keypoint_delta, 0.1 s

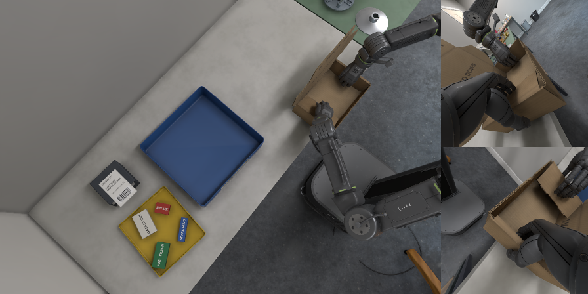R 535 1123 593, 20 93 30, -59 36 -72, 6, tips 14 32 102, 18 50 104, 3 51 103, -10 51 101, -23 52 91. L 383 1088 413, -6 98 19, -50 14 -86, 62, tips 13 -3 105, 17 -77 105, 4 -77 106, -10 -77 102, -23 -78 91. Base. Camera 1986, 1 96 26, 100 -1 0

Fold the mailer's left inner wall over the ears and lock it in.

R499512502501502493507498502t502526487i499486496m500497499r500500500l501500501 L500503507503499498501505488t500495500i500499500m501501500r500506500l500505501
